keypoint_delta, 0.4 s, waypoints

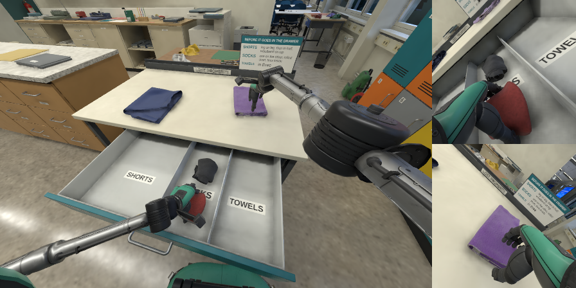R 168 377 621, 0 99 13, 4 -13 99, 60, tips 15 9 124, 20 84 126, 4 85 125, -12 85 121, -27 83 111. L -110 576 215, 0 100 -1, -26 0 -97, 96, tips 15 11 123, 21 -105 125, 4 -105 125, -12 -105 122, -28 -100 105. Base. Head 6 36. Camera 1233, -1 73 69, 100 2 0

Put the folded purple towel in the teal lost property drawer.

Rt500500500i500500500m500500500r500500500l499504498 L477349531501503507506496506t500500500i500500500m500499500r500500500l499497498 B500500500 E499500
